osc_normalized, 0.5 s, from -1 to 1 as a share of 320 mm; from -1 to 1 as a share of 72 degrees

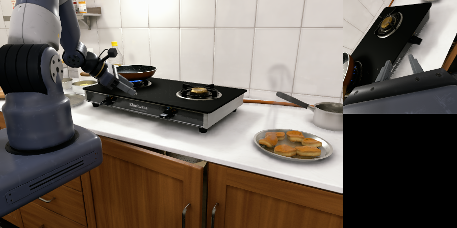R 448 80 1014, 71 -37 -60, -61 -76 -24, 49. Base. Camera -238 -602 1242, 76 56 -33, 58 -81 -1

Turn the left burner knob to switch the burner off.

[-0.012, 0.242, -0.101, -0.053, -0.077, 0.217, 0.35, 0.000, 0.000, 0.000]
